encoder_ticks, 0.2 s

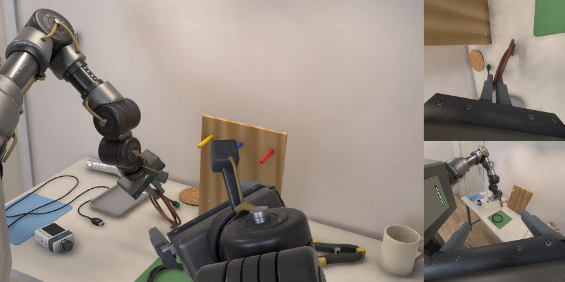R joints 78 43 -32 128 -60 28 -99, 394 -87 452, -7 94 -34, 92 20 35, 110. L joints -38 112 2 123 -42 -42 -112, 429 588 100, 46 42 -78, -71 -36 -61, 8. Torso joints 714. Camera 269 -623 791, 22 89 -41, 97 -22 4
2939,2543,1686,3499,1368,2371,924,110,1611,3327,2075,3453,1567,1565,768,8,714

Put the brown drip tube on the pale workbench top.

2939,2542,1685,3498,1368,2371,923,110,1568,3295,2073,3473,1599,1510,748,0,714
